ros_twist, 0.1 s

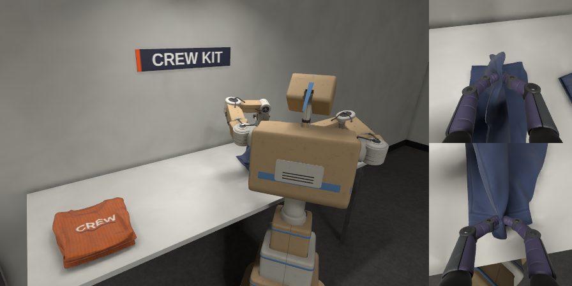R 302 107 887, 26 41 -88, 57 -80 -20, 1, tips 0 -7 145, 0 10 146. L 555 331 996, 60 29 -74, 60 -78 18, 0, tips 0 8 147, 0 -9 147. Base. Camera -1163 -19 1633, 87 33 -37, 35 -94 1

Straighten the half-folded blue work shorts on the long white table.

right_twist: {linear: {x: 0.017, y: -0.005, z: -0.014}, angular: {x: 0.02, y: 0.14, z: 0.00}}
right_gripper: {position: 0.000}
right_thumb: {thumb_x: 0.000, thumb_y: 0.000, thumb_z: 0.000}
right_index: {index_x: 0.000, index_y: 0.000, index_z: 0.000}
left_twist: {linear: {x: 0.046, y: -0.034, z: -0.029}, angular: {x: 0.06, y: 0.05, z: 0.00}}
left_gripper: {position: 0.000}
left_thumb: {thumb_x: 0.000, thumb_y: 0.000, thumb_z: 0.000}
left_index: {index_x: 0.000, index_y: 0.000, index_z: 0.000}
cmd_vel: {linear: {x: 0.000, y: 0.000}, angular: {z: 0.00}}
